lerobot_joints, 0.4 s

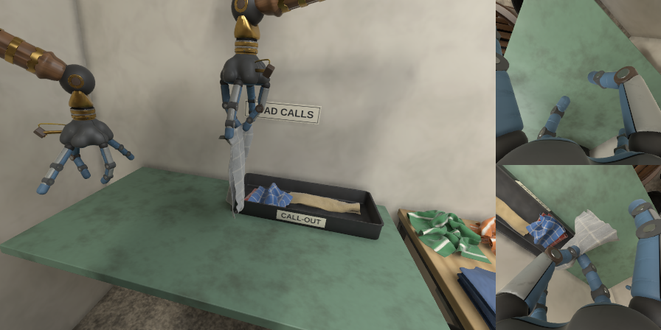R joints 26 98 -101 107 95 -77 -11, 620 -10 340, 0 0 -100, 0 100 0, 0, tips 0 -9 180, 115 0 177, 0 10 180, -116 0 177. L joints 73 91 -123 117 75 -61 -49, 518 429 147, 0 0 -100, 11 99 0, 55, tips 0 37 179, 146 0 157, 0 -37 179, -146 0 157. Torso joints 478. Base. Camera -42 -196 485, 90 22 -36, 26 -96 6
{"right_j1.pos": 26.3, "right_j2.pos": 98.4, "right_j3.pos": -101.0, "right_j4.pos": 106.5, "right_j5.pos": 94.9, "right_j6.pos": -77.0, "right_j7.pos": -11.3, "right_grip.pos": 0, "right_thumb_x.pos": 0.0, "right_thumb_y.pos": -9.4, "right_thumb_z.pos": 180.5, "right_index_x.pos": 115.3, "right_index_y.pos": -0.3, "right_index_z.pos": 176.9, "right_middle_x.pos": -0.1, "right_middle_y.pos": 10.1, "right_middle_z.pos": 179.8, "right_ring_x.pos": -115.6, "right_ring_y.pos": 0.0, "right_ring_z.pos": 177.3, "left_j1.pos": 73.3, "left_j2.pos": 91.4, "left_j3.pos": -122.6, "left_j4.pos": 117.2, "left_j5.pos": 74.8, "left_j6.pos": -60.6, "left_j7.pos": -48.5, "left_grip.pos": 28, "left_thumb_x.pos": 0.0, "left_thumb_y.pos": 36.9, "left_thumb_z.pos": 179.1, "left_index_x.pos": 146.4, "left_index_y.pos": 0.1, "left_index_z.pos": 157.2, "left_middle_x.pos": 0.1, "left_middle_y.pos": -37.3, "left_middle_z.pos": 178.6, "left_ring_x.pos": -146.0, "left_ring_y.pos": -0.1, "left_ring_z.pos": 157.3, "t1.pos": 478.3, "forward.pos": 0.0, "left.pos": 0.0, "turn_left.pos": 0.0}

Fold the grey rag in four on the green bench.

{"right_j1.pos": 31.4, "right_j2.pos": 99.5, "right_j3.pos": -100.3, "right_j4.pos": 106.1, "right_j5.pos": 96.6, "right_j6.pos": -77.4, "right_j7.pos": -17.0, "right_grip.pos": 0, "right_thumb_x.pos": 0.0, "right_thumb_y.pos": 4.6, "right_thumb_z.pos": 172.3, "right_index_x.pos": 115.0, "right_index_y.pos": -0.3, "right_index_z.pos": 177.1, "right_middle_x.pos": -0.1, "right_middle_y.pos": -7.6, "right_middle_z.pos": 169.6, "right_ring_x.pos": -115.2, "right_ring_y.pos": 0.0, "right_ring_z.pos": 177.4, "left_j1.pos": 73.3, "left_j2.pos": 91.4, "left_j3.pos": -122.5, "left_j4.pos": 117.1, "left_j5.pos": 74.8, "left_j6.pos": -60.6, "left_j7.pos": -48.6, "left_grip.pos": 28, "left_thumb_x.pos": 0.0, "left_thumb_y.pos": 37.0, "left_thumb_z.pos": 179.1, "left_index_x.pos": 146.8, "left_index_y.pos": 0.1, "left_index_z.pos": 157.4, "left_middle_x.pos": 0.1, "left_middle_y.pos": -37.4, "left_middle_z.pos": 178.6, "left_ring_x.pos": -146.4, "left_ring_y.pos": -0.1, "left_ring_z.pos": 157.9, "t1.pos": 477.7, "forward.pos": 0.0, "left.pos": 0.0, "turn_left.pos": 0.0}
